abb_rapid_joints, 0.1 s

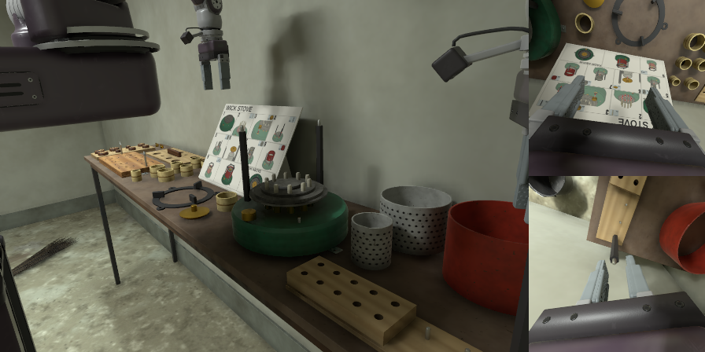R joints 52 36 40 65 1 40 8, 343 -543 222, 0 1 -100, 87 50 1, 29. L joints 15 41 -8 105 0 43 -15, 477 294 338, 0 0 -100, 0 100 0, 94. Torso joints 878. Base. Camera -36 -625 352, 57 77 -28, 80 -60 -6
T_ROB_R: MoveAbsJ [51.7,36.0,39.5,65.4,0.7,39.6,8.1], vmax, fine, tool0;
T_ROB_R: g_MoveTo 29.3;
T_ROB_L: MoveAbsJ [14.6,40.8,-8.5,104.7,0.5,42.6,-14.9], vmax, fine, tool0;
T_ROB_L: g_MoveTo 94.0;
Set_torso [877.8];
Set_base [0.0,0.0,0.0];

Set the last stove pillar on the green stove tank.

T_ROB_R: MoveAbsJ [52.3,37.6,38.8,64.0,0.3,40.1,7.2], vmax, fine, tool0;
Set_base [-0.1,0.0,0.0];
